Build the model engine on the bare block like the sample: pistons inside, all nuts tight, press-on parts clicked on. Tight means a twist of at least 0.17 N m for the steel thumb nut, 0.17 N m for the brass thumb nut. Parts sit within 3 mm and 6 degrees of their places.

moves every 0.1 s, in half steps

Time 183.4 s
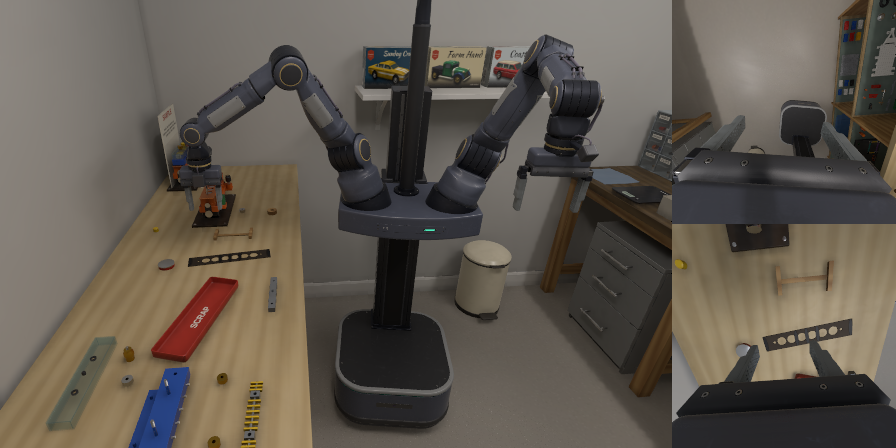C528 R403637527500600499599501510072e468536537 L613597451500600500400500507110e632528527

R530518396
R530516396
R530516394
R530516394
R530516396500498500500
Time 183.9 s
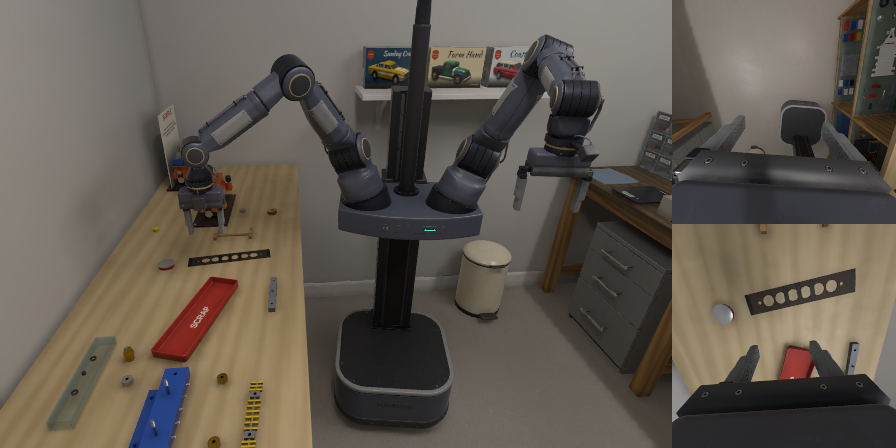C528 R410642502500600499599501510072e472541525 L613597451500600500400500507110e632528527

R530516396
R530516396
R529516398
R530516396
R530516396
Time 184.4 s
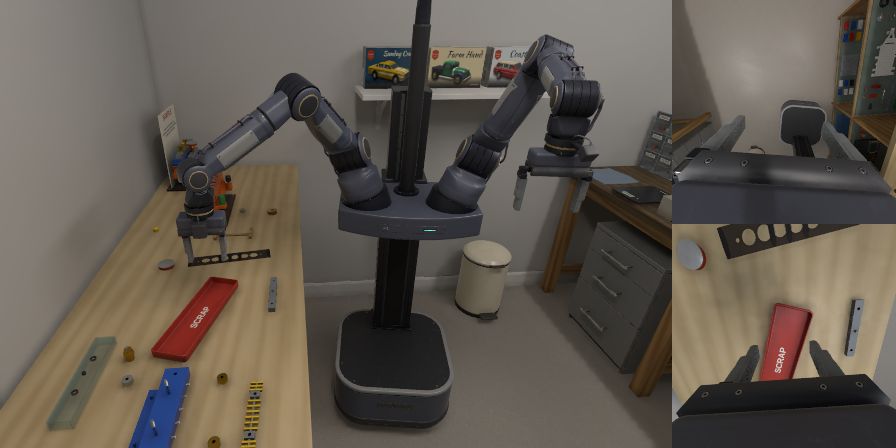C528 R418647472500600500599500511072e476550511 L613597451500600500400500507110e632528527

R530516396
R529516398
R530516396
R528516402
R524512419
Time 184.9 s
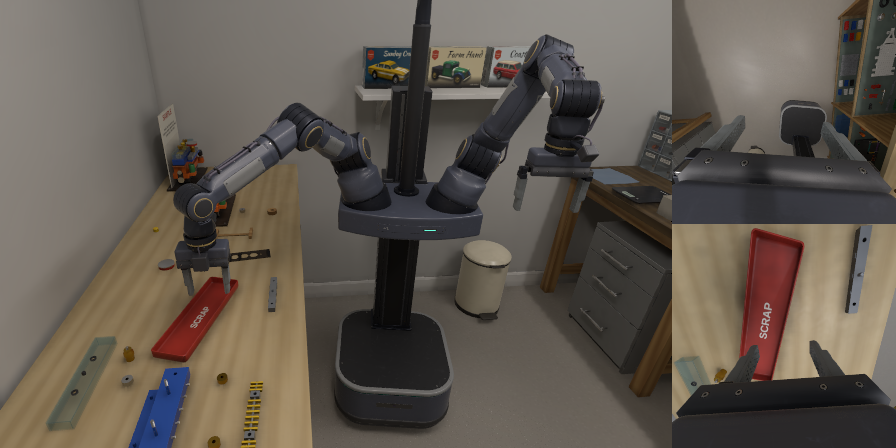C528 R426651445500600500599500511072e478565499 L613597451500600500400500507110e632528527

R516508444
R509502471
R504500493500500500500
R500498502
hold
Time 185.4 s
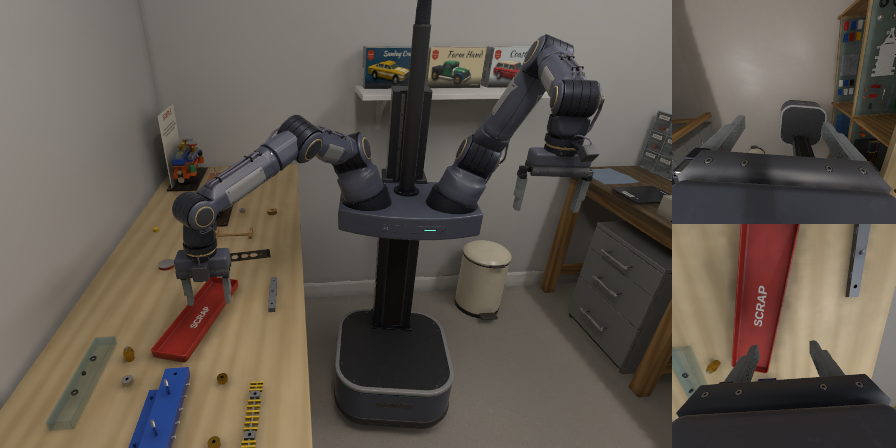C528 R427652439500600500599500511072e478572496 L613597451500600500400500507110e632528527

hold
R501498502
hold
B503500500
B511500500
B523499500
B536499500
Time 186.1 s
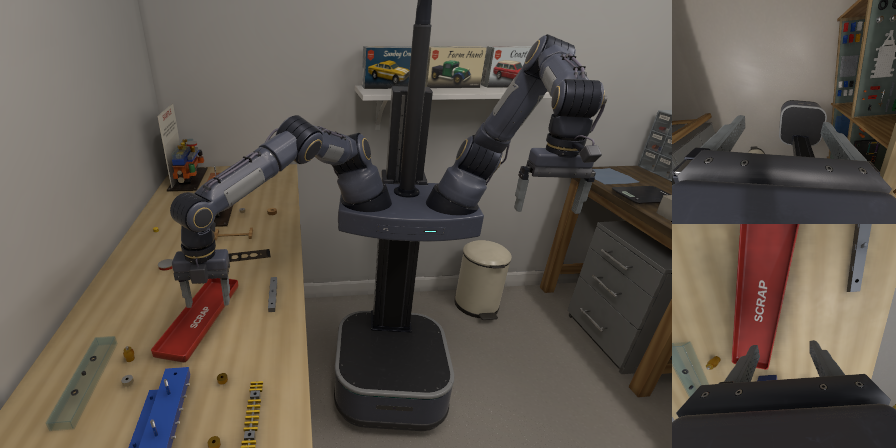C528 R427652435500600500599500511072e477572491 L613597447500600500400500507110e632528522

B546499499
B554499499
B559498499
B561498500
B561498500
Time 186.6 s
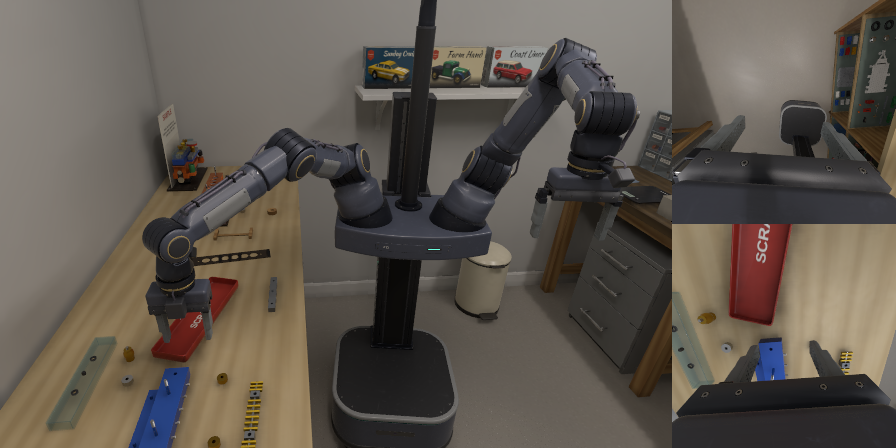C528 R424652407500600500599500511072e475572463 L610597418500600500400500507110e629528494

B559498499
B552498499
B545499500
B533499500
B522500500
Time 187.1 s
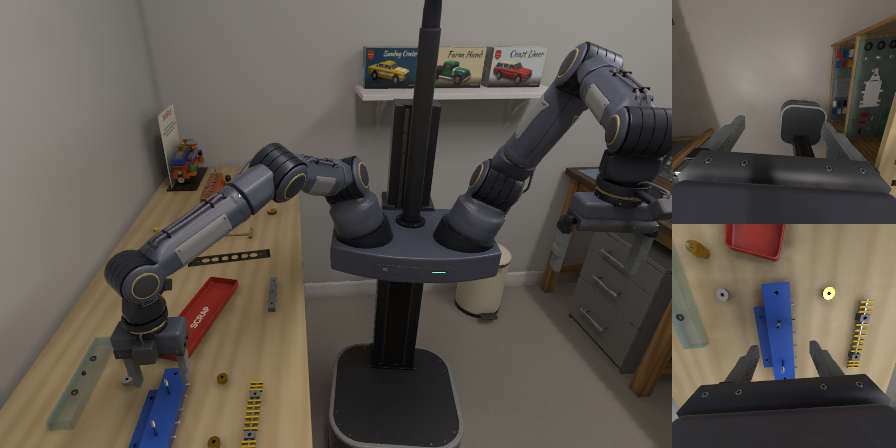C528 R421652381500600500599500511072e472571438 L607597392500600500400500507110e626528469

B510500500
hold
hold
hold
hold
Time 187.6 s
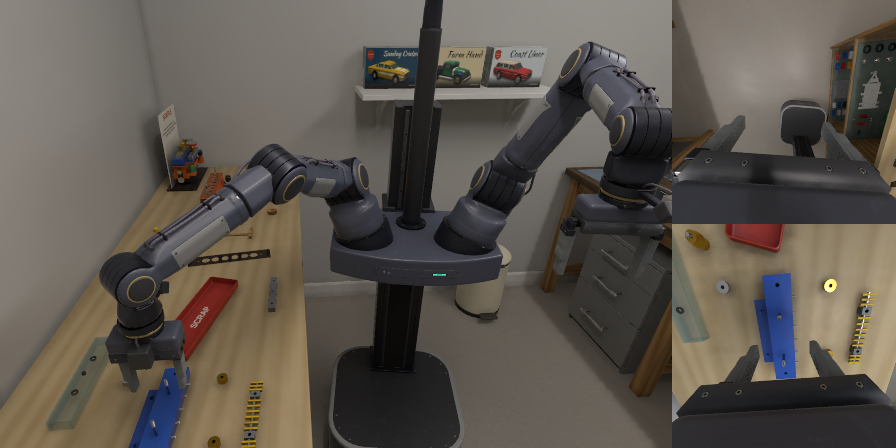C528 R421652379500600500599500511072e472571435 L607597391500600500400500507110e626528466

hold
hold
hold
R500522502
R498546500
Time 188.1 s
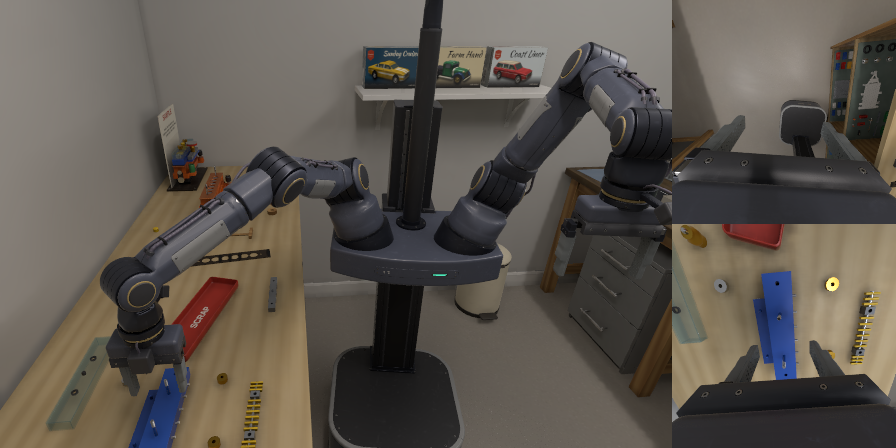C528 R421656379500600500599500511072e472572435 L607597390500600500400500507110e626528466

R496558499
R497554497
R498544500
R500532500
R501524502
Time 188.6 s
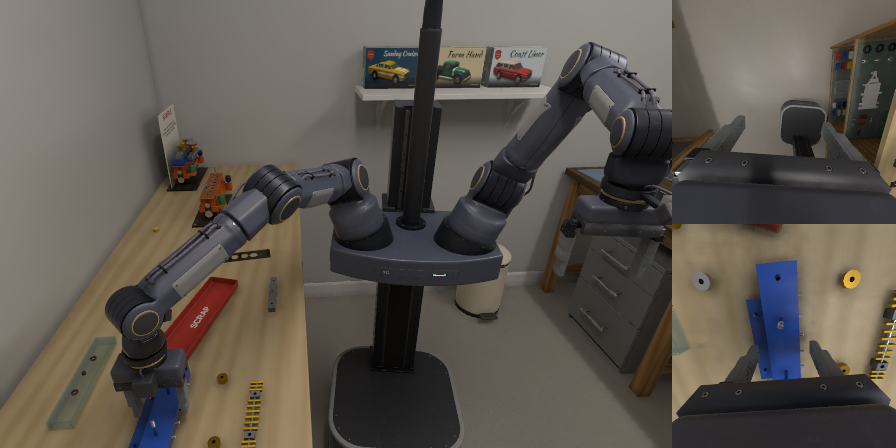C528 R420668378500600500599500511072e470581433 L607597390500600500400500507110e626528466

R501522502
hold
R501502502
R501498502
R501498502500500500495
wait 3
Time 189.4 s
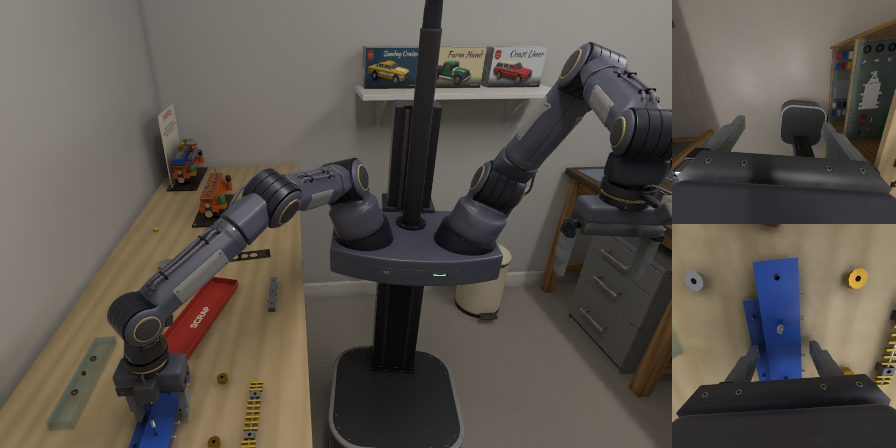C528 R420670378500600500599500511072e469582432 L607597390500600500400500507110e626528466

hold
R502498500500500500495
hold
R501498502500500500495
hold
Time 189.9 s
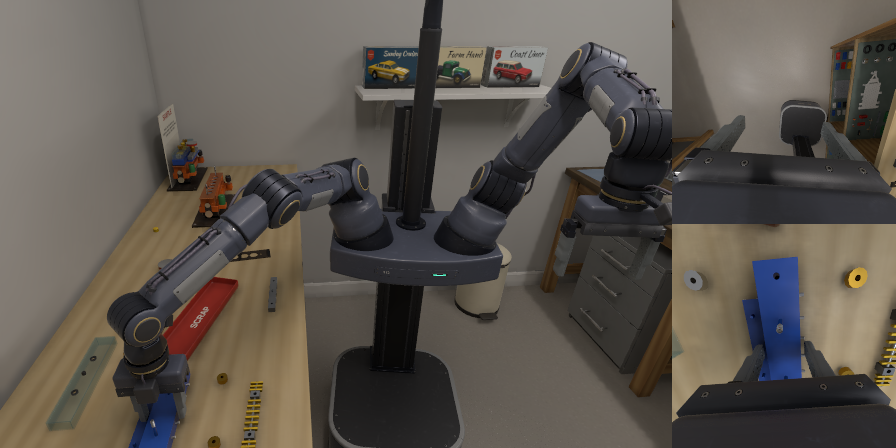C528 R420670378500600500599500511057e469583432 L607597390500600500400500507110e626528466

R501498502498500500495
hold
R501498502500500500495
hold
R500498502500500500495
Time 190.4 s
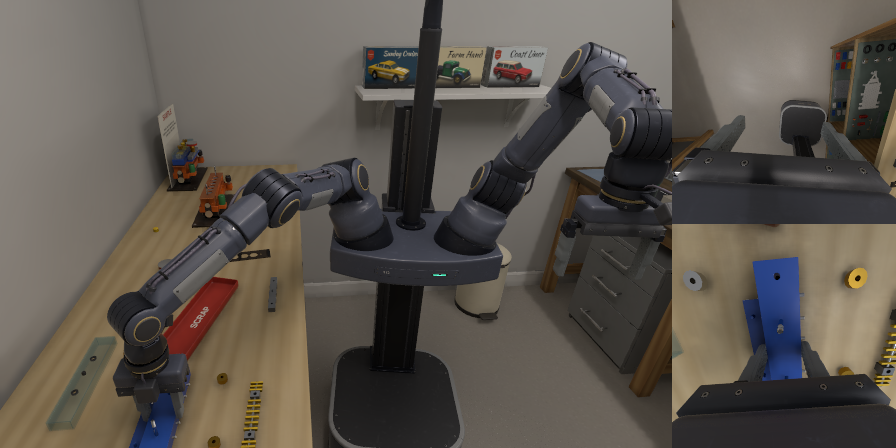C528 R420670378500600500599500511048e469582433 L607597390500600500400500507110e626528466

hold
R501498502500500500495
hold
hold
hold
R501478513500496500500
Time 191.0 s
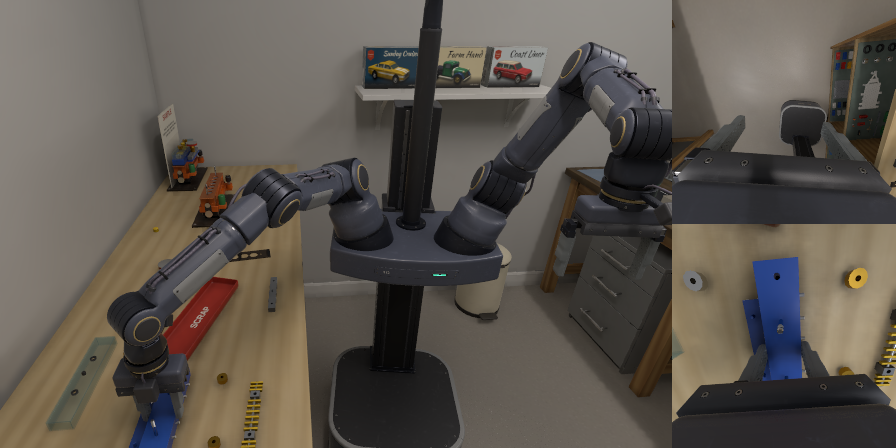C528 R420670378500600500599500511047e469582433 L607597390500600500400500507110e626528466

R500460527500488500500
R496450550500478500500
R495454571500468500500
R495464579500462500500
R497476578500462500500
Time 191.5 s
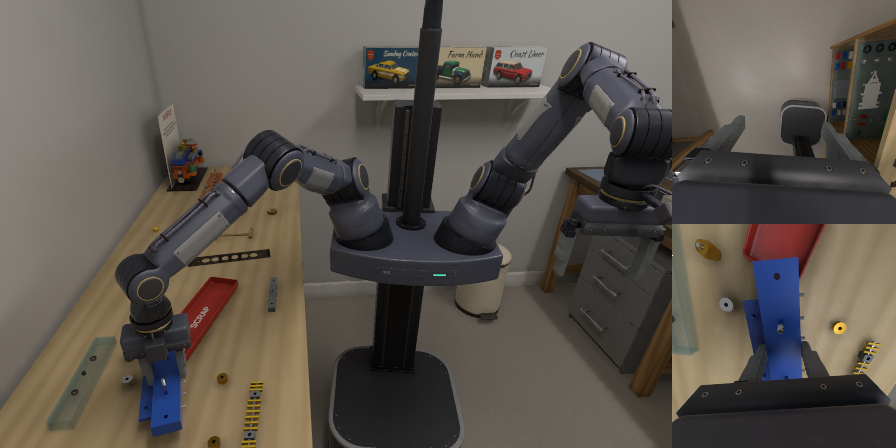C528 R419660393500600500593500536047e470566439 L607597390500600500400500507110e626528466

R495482579500460500500
R494482581500460500500
R494482581500462500500
R494480581502462500500
R494480583502460500500
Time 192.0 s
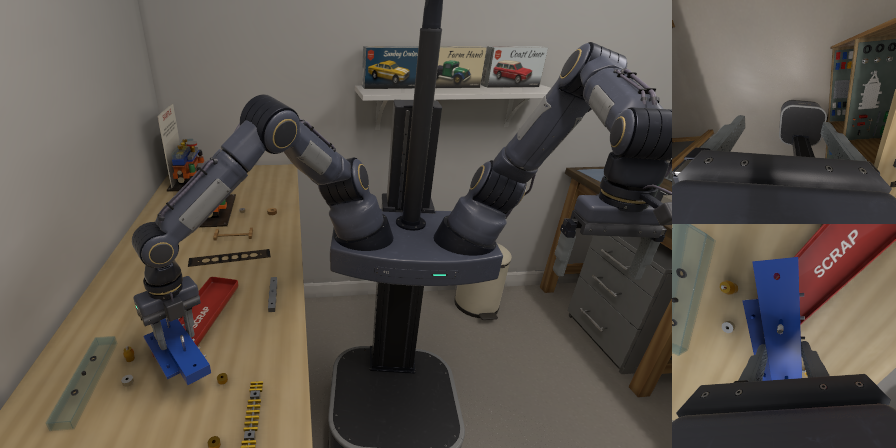C528 R417656414500600500575500566047e468551451 L607597390500600500400500507110e626528466

R496482581500460500500
R496482581500462500500
R494482583500462500500
R494482583500460500500
R494482581500460498500
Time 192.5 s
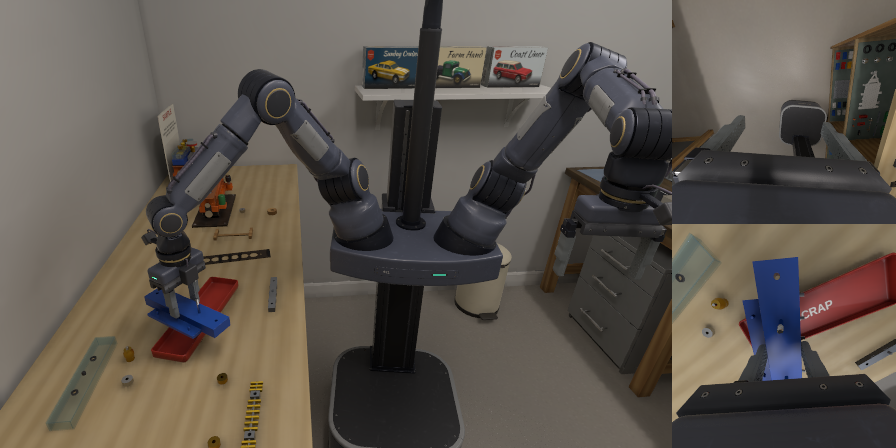C528 R415652436500600499546501589047e465541465 L607597390500600500400500507110e626528466

R494482581500460500500
R495482579500462500500
R496482581500462500500
R496480583502462500500
R494482581502462500500
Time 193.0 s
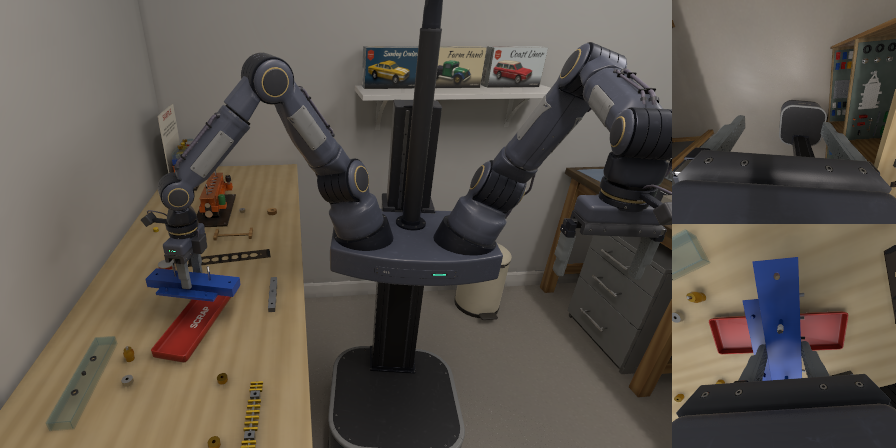C528 R413648454500600500516500599047e463534480 L607597390500600500400500507110e626528466

R494482581500460500500
R494482581500460500500
R496482581500460500500
R496482581500462500500
R494482581500462500500
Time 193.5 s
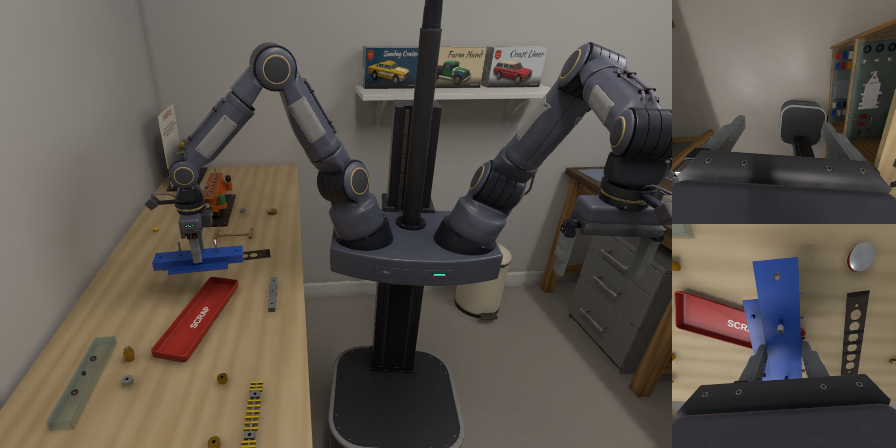C528 R411644478500600499477501597047e465530493 L607597390500600500400500507110e626528466

R494482583500460500500
R494482581502460500500
R495482579502460500500
R494482583500460500500
R496484581500460500500
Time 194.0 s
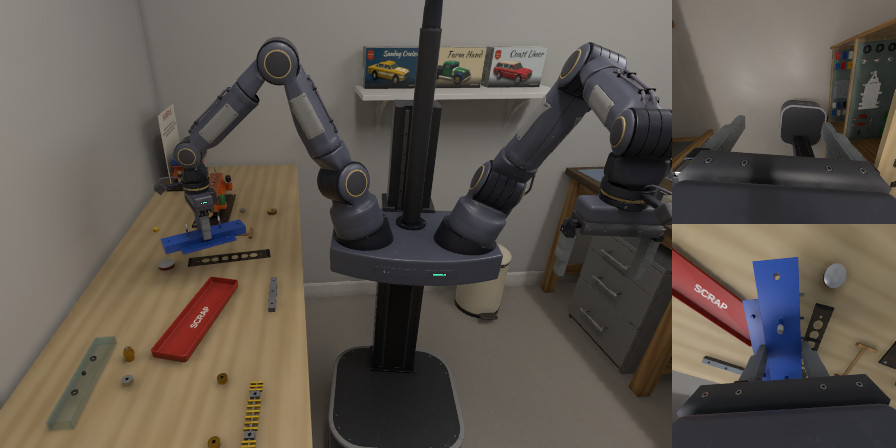C528 R409639499500600500444500583047e467528500 L607597390500600500400500507110e626528466

R494482581500460500500
R494482581500460500500
R494482581500462500500
R496482581500462500500
R496482583502460500500
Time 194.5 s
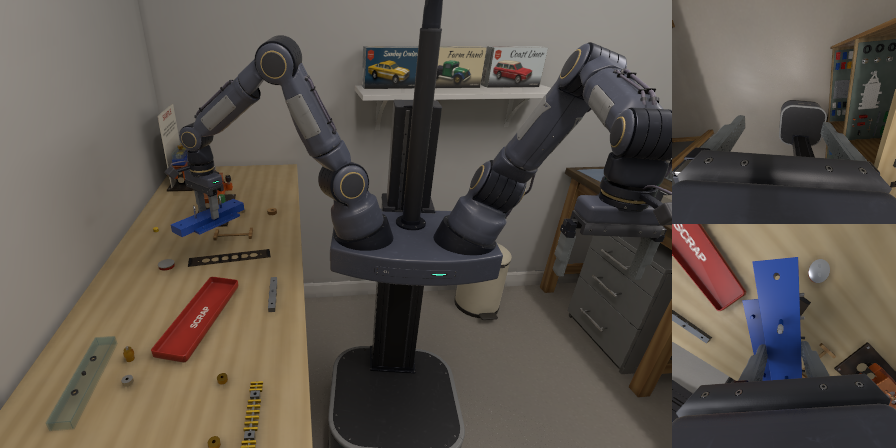C528 R408635520500600500418500558047e467528503 L607597390500600500400500507110e626529465

R494484583502460500500
R494484581500460500500
R494482581500460500500
R496482583500460500500
R496482583500460500500
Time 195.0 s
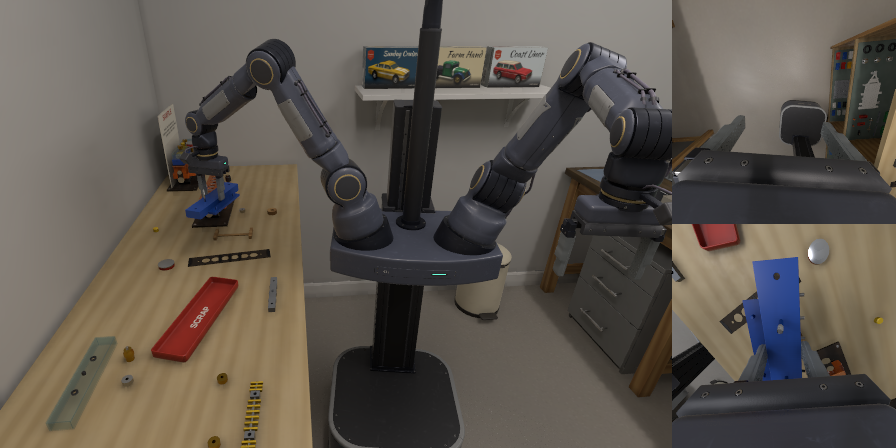C528 R406631541501600500403501525047e462530505 L607597390500600500400500507110e626529465

R494484581500460500500
R494482581502460500500
R495484577502462500500
R496486565500468502500
R498490549500476500500
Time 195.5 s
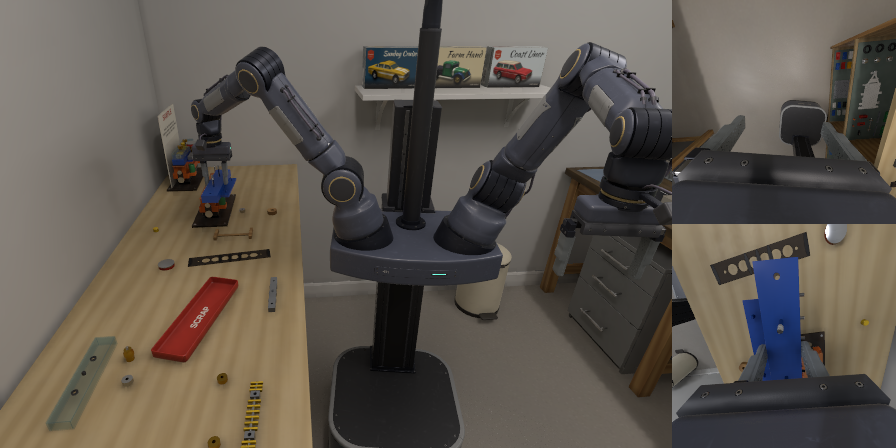C528 R404628560500600500400500493047e455535509 L607597390500600500400500507110e626529465

R500492525500488500500
R502496509
hold
hold
B499500500
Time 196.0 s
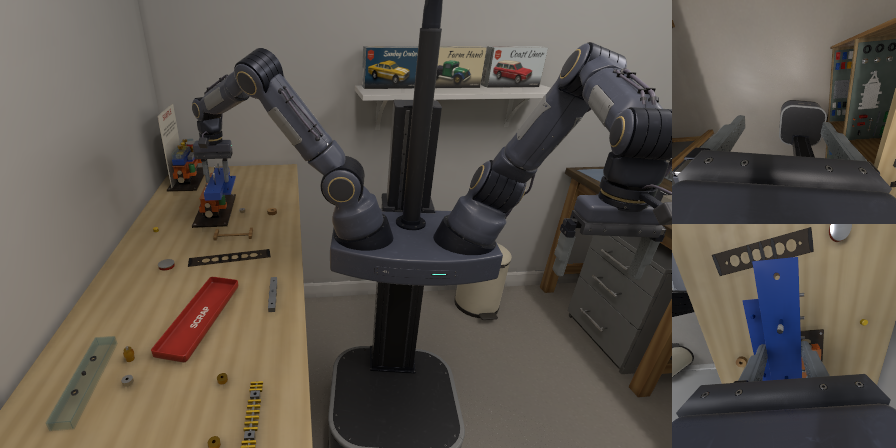C528 R404627562500600500401500490047e454536511 L607597390500600500400500507110e626529465

B492498500
B479496500
B464493500
B452491500
B443490500
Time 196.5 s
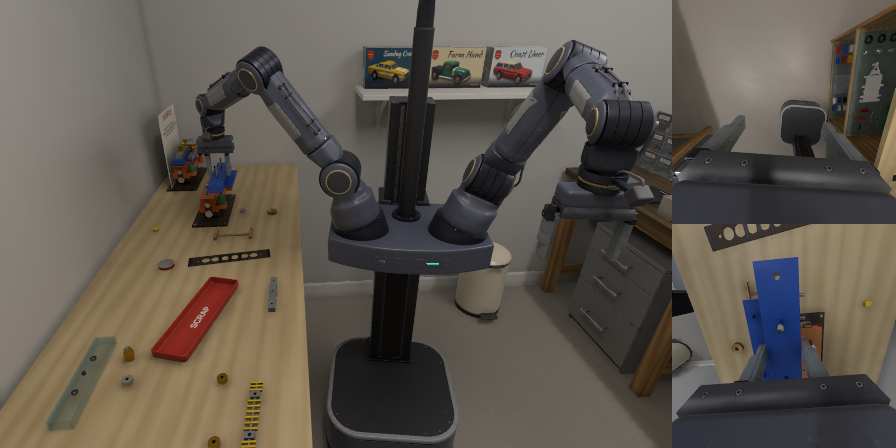C528 R402627578500600500401500490047e452537524 L605597407500600500400500507110e625528479

B440489500
B443489500
B451491500
B462493500
B476496500
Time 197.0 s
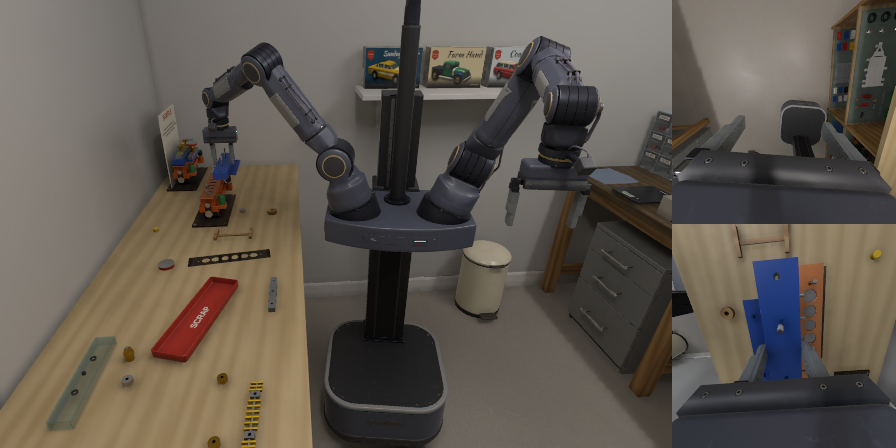C528 R399627605500600500401500490047e449536552 L602597434500600500400500507110e621529507

B490498500
hold
hold
hold
hold
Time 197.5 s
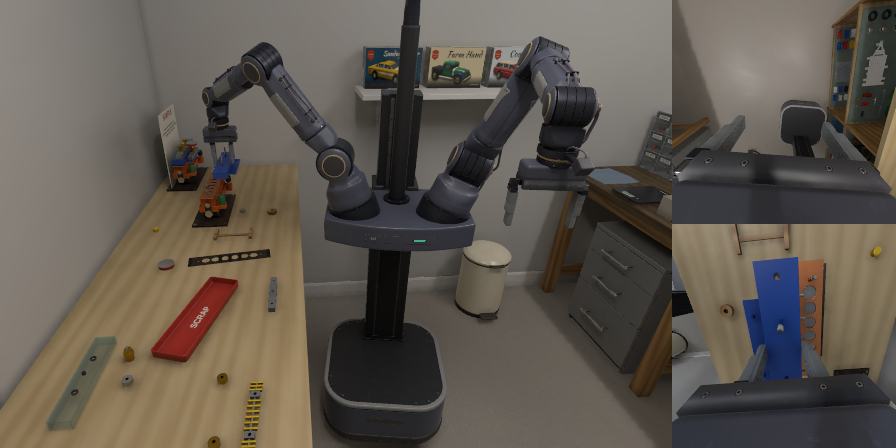C528 R399627605500600500401500490047e448536554 L602597434500600500400500507110e621529509

hold
hold
hold
R478498499
R451498496
R438502493
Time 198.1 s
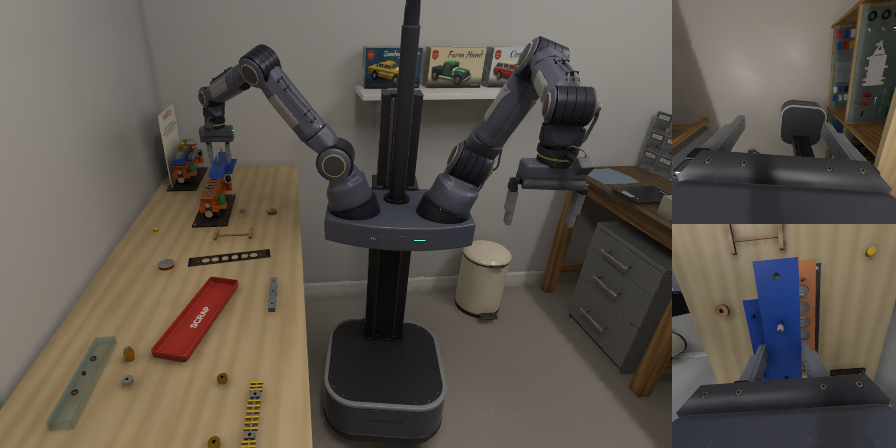C528 R394627605500600500401500490047e446539555 L602597434500600500400500507110e621529509

R440508493
R462520497
R485528501
R500520502
hold
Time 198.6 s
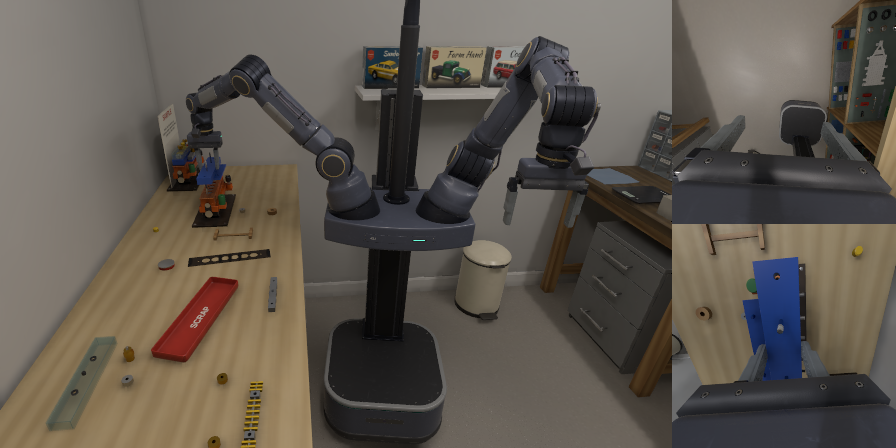C528 R385632604500600500401500490047e439545556 L602597434500600500400500507110e621529509

hold
hold
R504502501
R504508501
R504514501
R502514500
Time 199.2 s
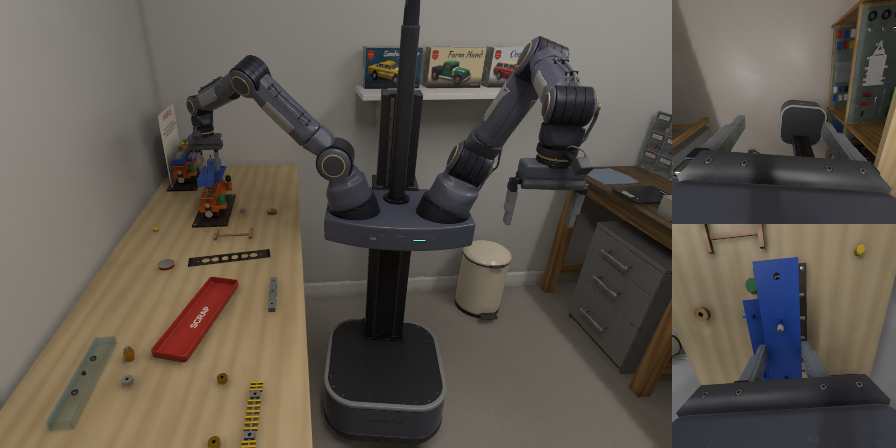C528 R385634604500600500401500490047e439545556 L602597434500600500400500507110e621529509

hold
hold
R502500500
hold
R502500500
R502506500
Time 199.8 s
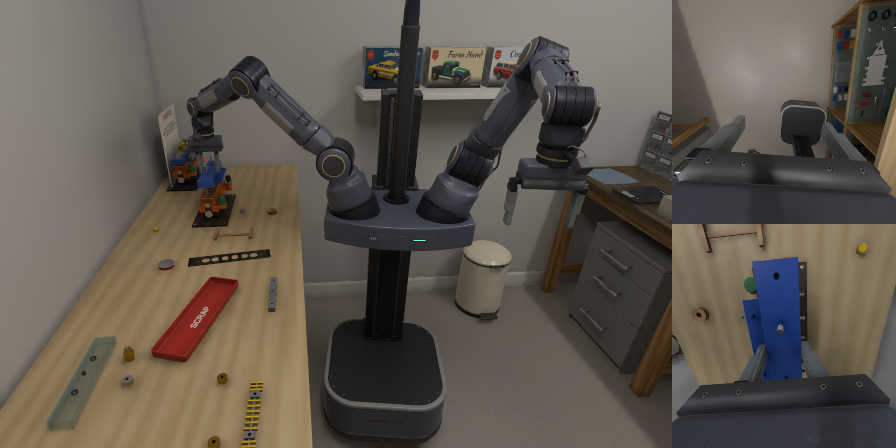C528 R385635604500600501401500490047e439545556 L602597434500600500400500507110e621529509

R502512500
R502516500
R502514500
R502510500
hold
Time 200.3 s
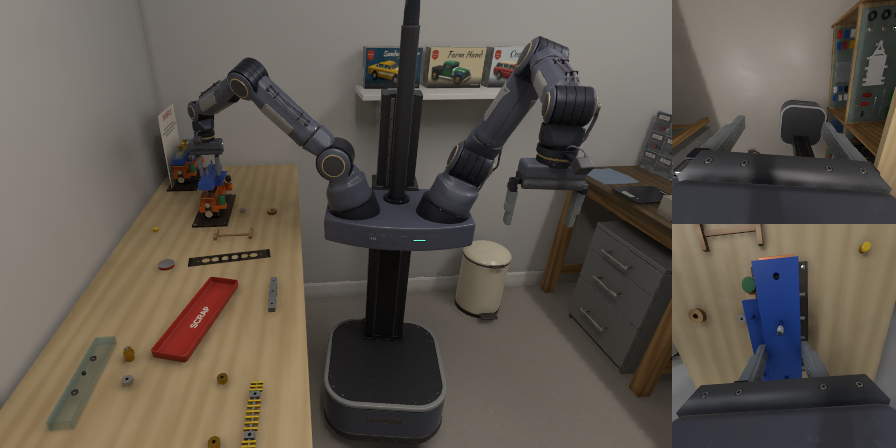C528 R385638604500600500401500490047e438547556 L602597434500600500400500507110e621528509

hold
R502500500
R504498501500498500510
R504498501500498500508
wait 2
R502496500
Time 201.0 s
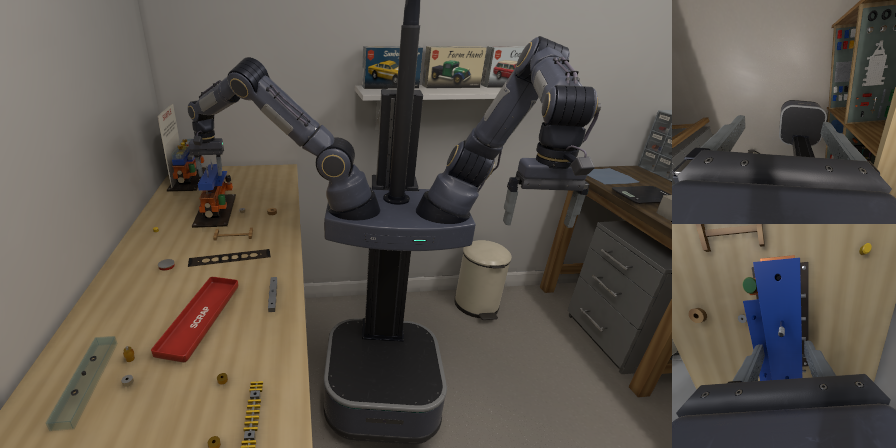C528 R385638603500600500401500489055e438546556 L602597434500600500400500507110e621529509

R503490488
R505486472
R507486448
R509492430
R509494422
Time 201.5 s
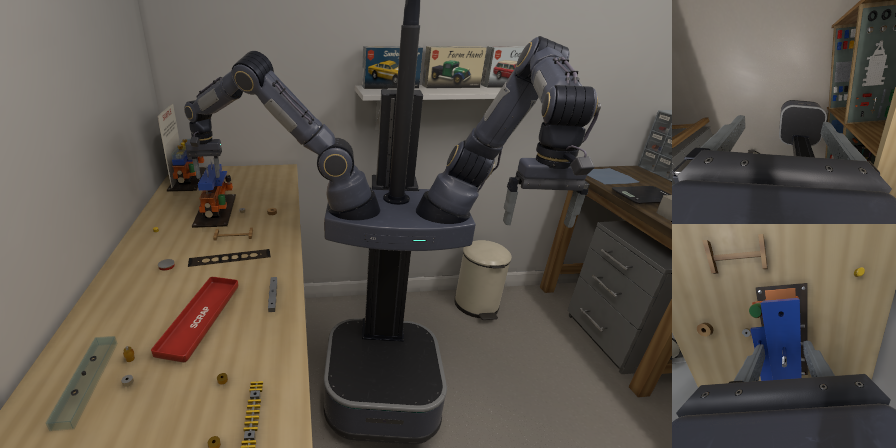C528 R387636591500600500401500489055e442542552 L602597434500600500400500507110e621528509

R510498428
R507504446
R505510470
R503508488
R503504497500500500500
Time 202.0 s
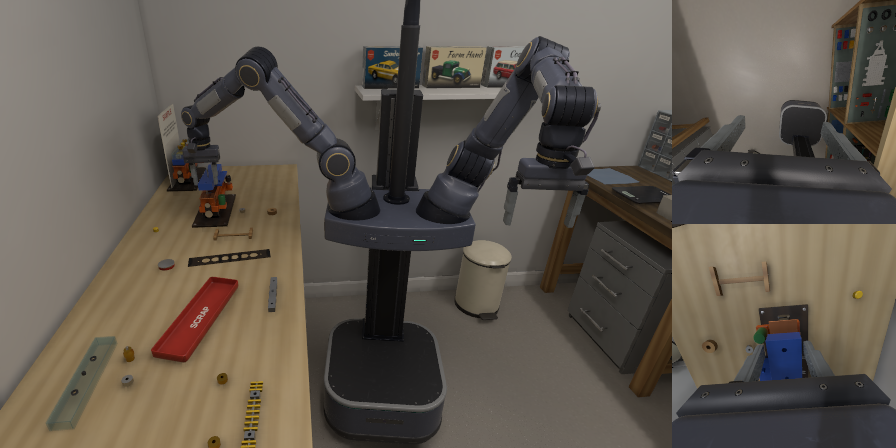C528 R388638581500600500401500489055e446538548 L602597434500600500400500507110e621529509

hold
hold
R501498502500500500493
hold
R501498502
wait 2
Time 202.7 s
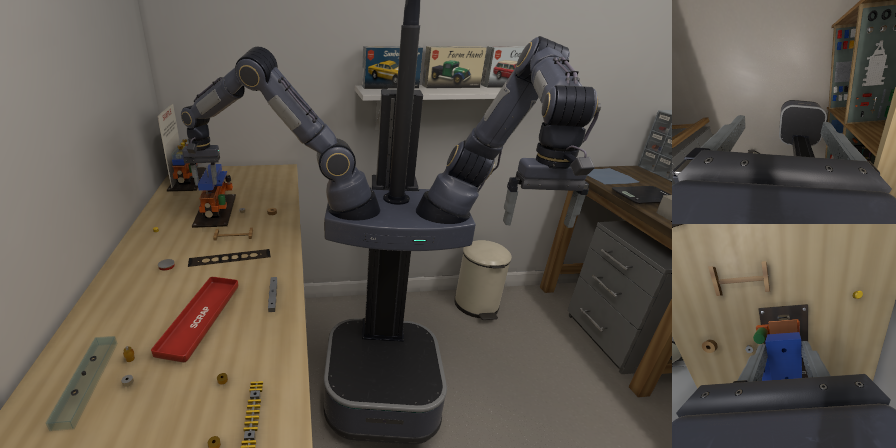C528 R388638581500600500401500489049e446538548 L602597434500600500400500507110e621529509

R503498503500500500493
hold
R503498503500500500493
R503500503500500500504
R503508503
R503520503
R503528503
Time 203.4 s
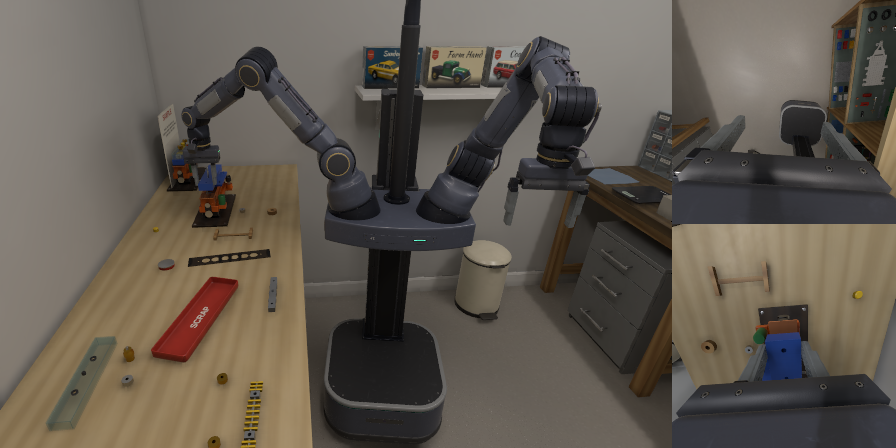C528 R388638581500600500401500489048e445539548 L602597434500600500400500507110e621528509

R502532500
R502534500
R501528502
hold
R503514503
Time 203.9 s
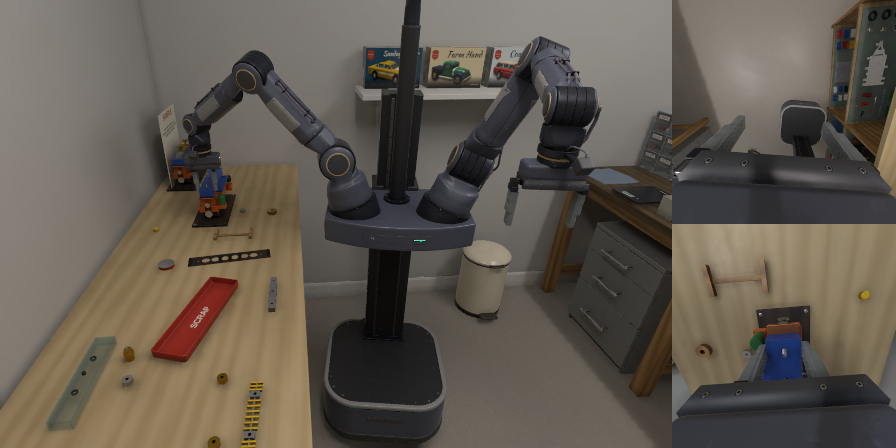C528 R388644581500600500401500489048e443541548 L602597434500600500400500507110e621528509

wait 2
R504506501
R504500501
R504498501
R504498501500500500510
R504498501500500500508
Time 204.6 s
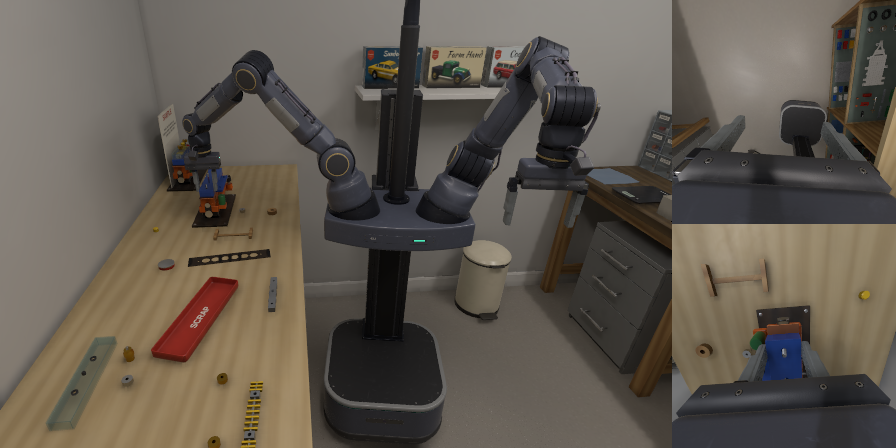C528 R388644581500600500401500489048e443541548 L602597434500600500400500507110e621529509

hold
hold
hold
hold
R500494500
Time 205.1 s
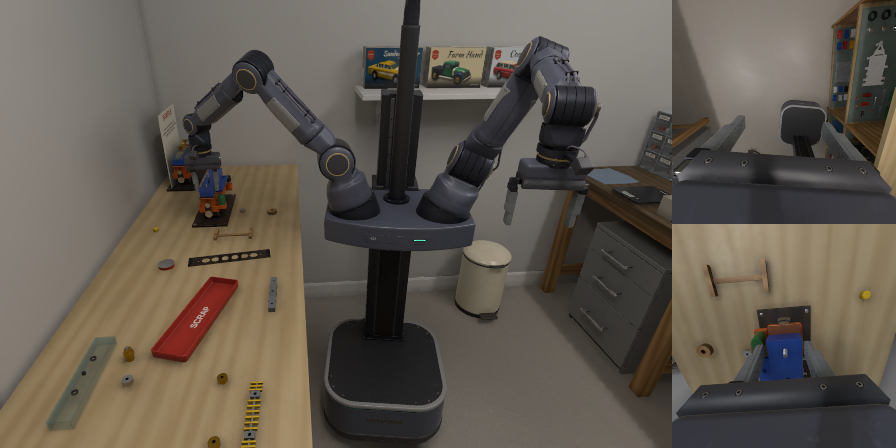C528 R388643581500600500401500489056e443541548 L602597434500600500400500507110e621529509

R501474502500502500500
R505452505500506500500
R512444509500518502500
R519450515500530502493
R521462515500536500500
